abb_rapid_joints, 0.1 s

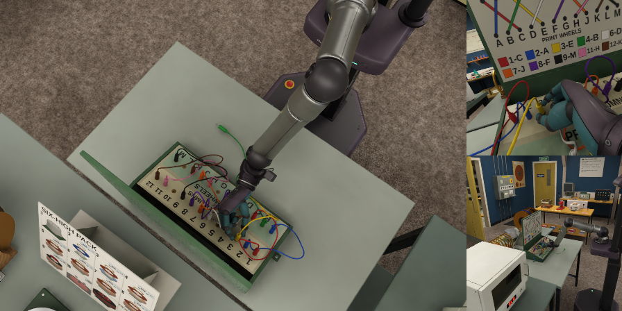R joints -15 76 -17 82 -4 -57 74, 756 104 927, 61 62 -49, 79 -51 33, 9, tips 15 30 124, 15 63 125, 6 43 74, -10 41 66, -22 39 59. Torso joints 788. Base. Camera 910 213 2192, -25 -20 -95, -60 80 -1
MoveAbsJ [-15.4,75.6,-17.4,82.2,-4.0,-56.6,73.8], vmax, fine, tool0;
g_MoveTo 8.5;
Set_thumb [15.0,29.9,124.2];
Set_index [15.1,63.4,125.4];
Set_middle [6.1,43.5,74.3];
Set_ring [-10.3,40.5,65.9];
Set_little [-21.8,38.7,59.4];
Set_torso [788.0];
Set_base [0.0,0.0,0.0];

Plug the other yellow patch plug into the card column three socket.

MoveAbsJ [-15.1,72.1,-17.1,85.0,-6.7,-54.8,75.9], vmax, fine, tool0;
g_MoveTo 8.4;
Set_thumb [14.8,30.1,124.0];
Set_index [14.5,63.7,125.5];
Set_middle [6.1,43.3,74.2];
Set_ring [-10.3,40.6,65.9];
Set_little [-21.6,38.7,59.5];
